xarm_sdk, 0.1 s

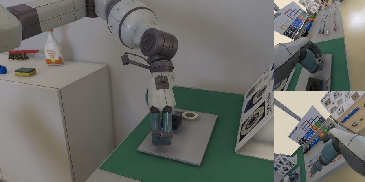R 701 -41 282, -9 93 -36, 93 -5 -36, 119, tips 21 -14 152, 30 130 154, 6 130 155. L 515 544 41, 0 1 -100, -82 58 1, 31, tips 22 -33 152, 33 -84 154, 9 -86 153. Camera 942 123 406, -72 59 -37, 64 76 -4
right.set_servo_cartesian([700.6, -41.0, 281.6, -134.5, -59.3, 45.8])
right.set_gripper_position(850)
right.move_thumb(21.3, -13.5, 151.9)
right.move_index(30.0, 129.6, 153.6)
right.move_middle(5.7, 130.2, 154.5)
left.set_servo_cartesian([515.2, 544.0, 40.7, 179.5, 0.3, -125.1])
left.set_gripper_position(223)
left.move_thumb(21.8, -33.5, 152.3)
left.move_index(33.4, -83.9, 153.8)
left.move_middle(8.8, -86.3, 153.3)

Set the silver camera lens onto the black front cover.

right.set_servo_cartesian([700.7, -41.0, 281.4, -134.5, -59.3, 45.7])
left.set_servo_cartesian([515.2, 544.1, 40.6, 179.5, 0.3, -125.1])
left.set_gripper_position(268)
left.move_thumb(20.8, -28.7, 153.0)
left.move_index(33.6, -86.6, 153.8)
left.move_middle(8.6, -86.8, 154.8)
